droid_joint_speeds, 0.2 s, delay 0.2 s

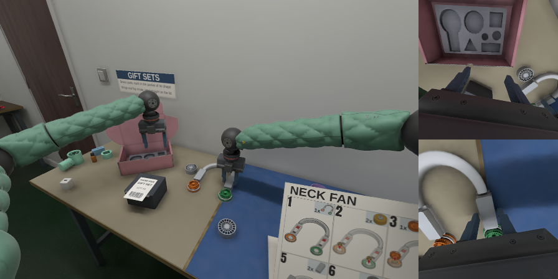R joints 102 7 -112 90 -78 70 -103, 741 191 32, 0 0 -100, 3 -100 0, 40. L joints 74 73 -66 102 87 -100 57, 720 555 145, 0 0 -100, 47 -88 0, 76. Torso joints 566. Base. Camera 147 42 552, 82 34 -46, 38 -92 0

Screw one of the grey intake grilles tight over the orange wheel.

[0.14, 0.14, 0.12, 0.02, 0.12, 0.17, -0.12, 0.63, -0.07, -0.28, -0.01, 0.03, -0.10, 0.03, 0.76, 0.30, -0.001, 0.000, 0.000, 0.00]
